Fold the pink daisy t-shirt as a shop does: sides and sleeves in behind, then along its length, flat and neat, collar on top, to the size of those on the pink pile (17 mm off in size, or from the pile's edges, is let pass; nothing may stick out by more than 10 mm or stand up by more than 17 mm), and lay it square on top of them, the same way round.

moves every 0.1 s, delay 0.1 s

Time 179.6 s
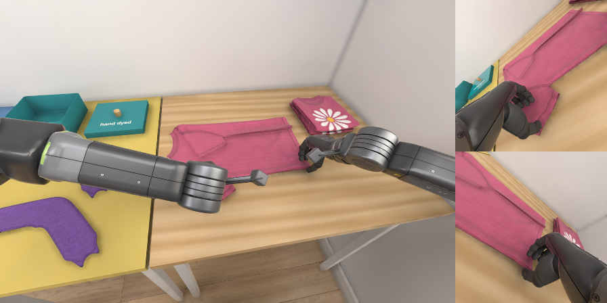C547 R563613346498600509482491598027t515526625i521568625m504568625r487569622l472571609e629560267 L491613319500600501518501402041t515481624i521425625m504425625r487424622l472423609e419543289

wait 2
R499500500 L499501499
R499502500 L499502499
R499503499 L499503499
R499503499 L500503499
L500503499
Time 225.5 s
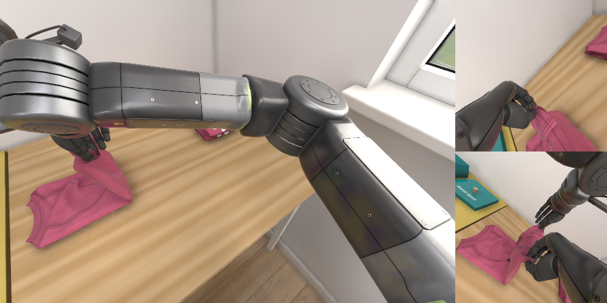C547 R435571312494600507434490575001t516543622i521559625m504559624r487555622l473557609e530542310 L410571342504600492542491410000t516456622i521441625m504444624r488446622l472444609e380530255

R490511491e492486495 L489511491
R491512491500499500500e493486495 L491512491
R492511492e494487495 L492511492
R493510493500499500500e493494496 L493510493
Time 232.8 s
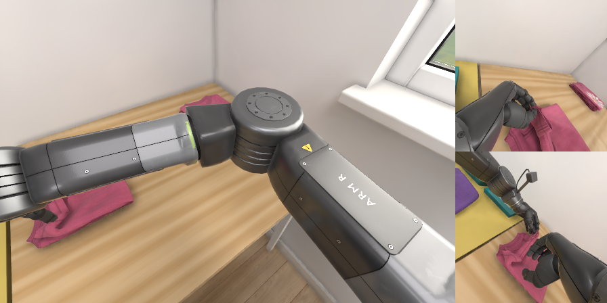C547 R416588293492599507422490562027t515526624i521568625m504568625r487569622l472571609e514545303 L383602322583544535542491410000t516455622i521441625m504444624r488446622l472444609e365555210

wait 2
R501499500r500499500l500499500
R502500503500499501500t500501500r500497500l500497500
R502501508500498502500t501505500i500498500m500499500r500495500l500495500
R503503511501497502500t500501500i500499500m500498500r500498500l500498500
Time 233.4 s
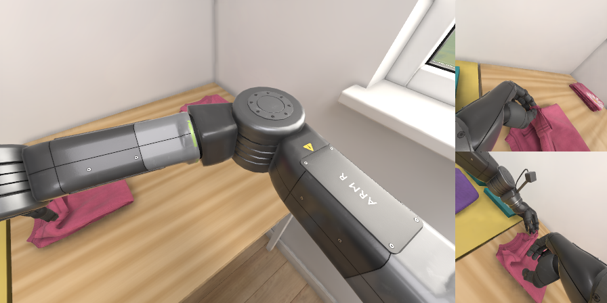C547 R416589294492599507422489561026t515526624i521568625m504568625r487567622l472569609e515545303 L383602322583544535542491410000t516455622i521441625m504444624r488446622l472444609e365555210

R503504513501496502500t500504500i500493500m500495500r500494500l500494500
R503506514502495502500t500503500i500496500m500495500r500494500l500494500
R502507515502495503500i500496500m500495500r500494500l500494500
R501508515502494503500t500503500i500496500m500495500r500495500l501496500
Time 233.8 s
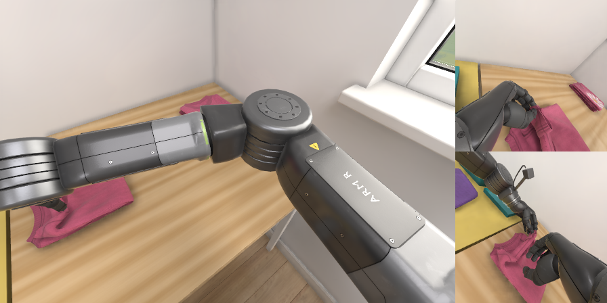C547 R417591299489599508419486557017t515531624i521563625m504563625r487560622l472562609e518546305 L383602322583544535542491410000t516455622i521441625m504444624r488446622l472444609e365555210

R501510516502494503500t500503500i500496500m500495500
R500513517502493503500t500503500i500495500m500495500
R499516517502493503500t500504500i500496500l500499500
R497519517502492504500t500504500
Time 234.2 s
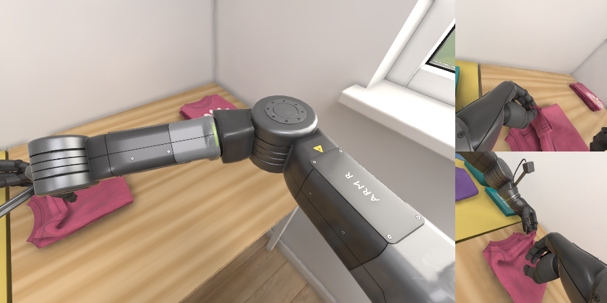C547 R416596306484598509415482549008t515534624i521558625m504557625r487556622l473559609e522550307 L383602322583544535542491410000t516455622i521441625m504444624r487446622l472444609e365555210

R497520516502492504500t500504499i500498499m500498499
R498519512501492504500t500501500i500499500m500499500
R498516507501493503500t500503499i500498500m500499500
R495512501501495503500t501509497i500495498m500498499
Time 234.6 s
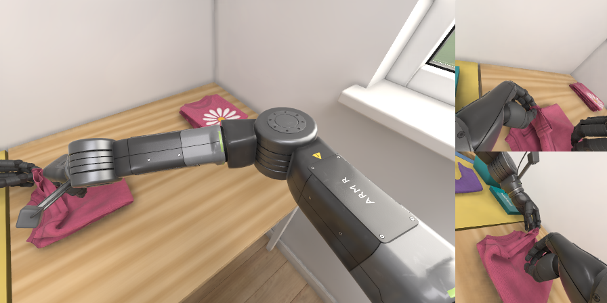C547 R415603311479597509411477539002t515538624i521555625m504555625r487556622l473558609e525556308 L383602322583544535543491410000t516455622i521441625m504444624r488446622l472444609e365555209

R491510495501496502500t500500501i500501500m500501500
R489505491501497502500
R489502491501497502500
R490499491501497502500
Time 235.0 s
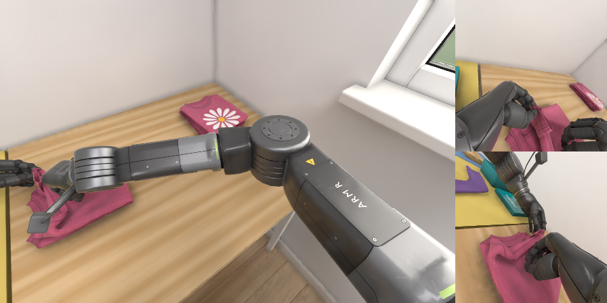C547 R411607310476597509410474534002t515539624i521556625m504556625r487556622l473558609e524559307 L383602322583544535542491410000t516455622i521441625m504444624r488446622l472444609e365555209

R491499492500497502500t500499500
R491498491500497502500
R492499492500497501500
R493498493501498501500e492505495
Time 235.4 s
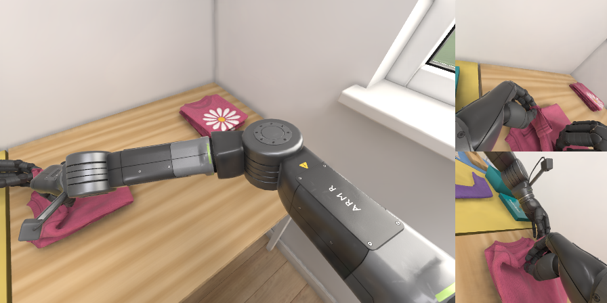C547 R407607307473596508409472530003t515538625i521556625m504556625r487556622l473558609e521560306 L383602322583544535543491410000t516455622i521441625m504444624r488446622l472444609e365555209

R494498493501498501500
R496498495
hold
hold
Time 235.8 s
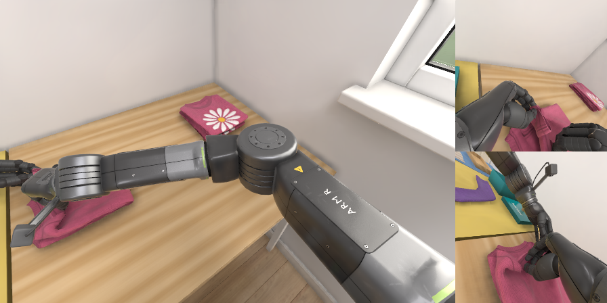C547 R404607305472596508408471528003t515538625i521556625m504556625r487556622l473558609e519562305 L383602322583544535542491410000t516455622i521441625m504444624r488446622l472444609e365555210

hold
R501499499
L501499499
R500499497500499501500 L500499499
R498499496500498501500
R497499494500497501500 L499500498
R496498493500496501500
